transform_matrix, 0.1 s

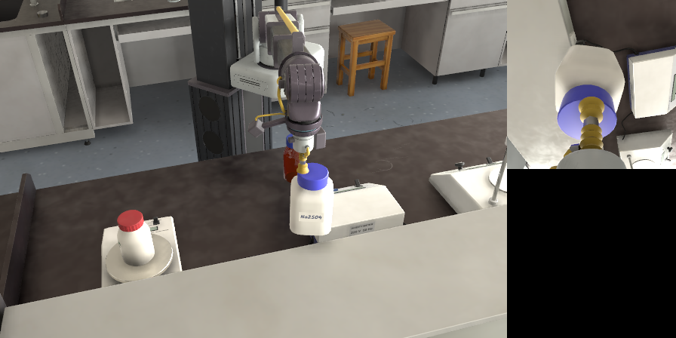R 615 -776 1219, 0 0 -100, -78 63 0, 0. Camera 1039 -1507 1837, -49 65 -59, 82 58 -4
matrix: -0.628 -0.779 -0.001 0.615 -0.779 0.628 0.000 -0.776 0.000 0.001 -1.000 1.219; gripper: 0.000

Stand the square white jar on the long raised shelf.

matrix: -0.628 -0.779 0.004 0.665 -0.779 0.628 0.000 -0.801 -0.002 -0.003 -1.000 1.227
